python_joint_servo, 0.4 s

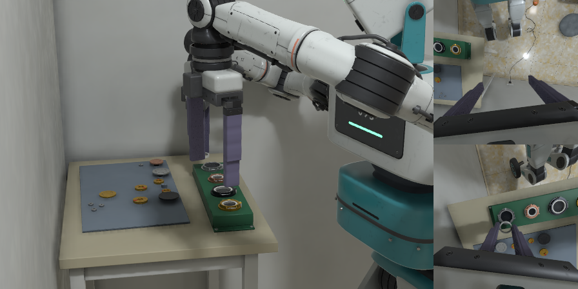R joints -49 72 73 123 -88 115 -127, 260 -481 874, 1 -1 -100, 58 81 0, 35. L joints 117 6 -88 73 -65 102 -109, 440 -16 1013, 0 0 -100, 0 100 0, 128. Torso joints 234. Base. Camera 902 1015 1414, -39 -87 -31, -91 42 -1
right.servo_j([-0.857, 1.257, 1.280, 2.152, -1.539, 2.011, -2.219])
right.gripper.move(0.035)
left.servo_j([2.044, 0.102, -1.529, 1.277, -1.138, 1.783, -1.909])
left.gripper.move(0.128)
torso.move(0.234)
base.move(0.000, 0.000, 0.000)

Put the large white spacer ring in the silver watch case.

right.servo_j([-0.972, 1.214, 1.403, 2.233, -1.487, 2.013, -2.207])
right.gripper.move(0.033)
left.servo_j([2.046, 0.102, -1.529, 1.276, -1.137, 1.784, -1.909])
torso.move(0.233)
